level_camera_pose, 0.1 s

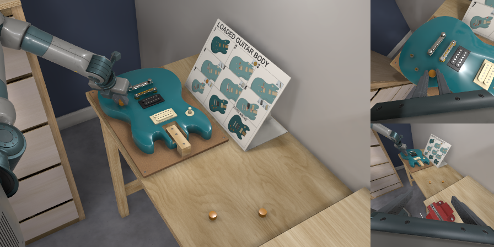R 46 732 374, 11 67 73, 99 3 -17, 128. L -242 1025 1177, 13 89 44, 96 0 -29, 24. Base. Camera 1101, -1 70 72, 100 1 0
R511683343511567573599503483128 L440756544513589544596500471024 B500500500

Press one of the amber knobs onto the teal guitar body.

L440756544513589544596500471039
